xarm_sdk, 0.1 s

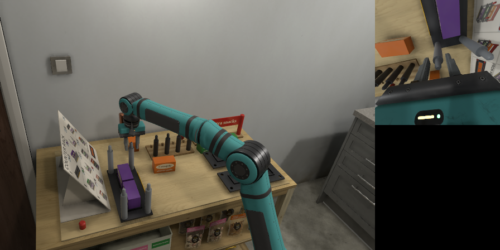R 700 489 150, 0 0 -100, -13 99 0, 39. Camera -412 613 985, 80 -28 -53, -26 -96 10
arm.set_servo_cartesian([700.1, 489.0, 150.5, 179.9, 0.2, -172.8])
arm.set_gripper_position(301)

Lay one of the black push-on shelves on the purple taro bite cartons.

arm.set_servo_cartesian([698.4, 483.7, 191.6, 180.0, 0.2, -173.5])
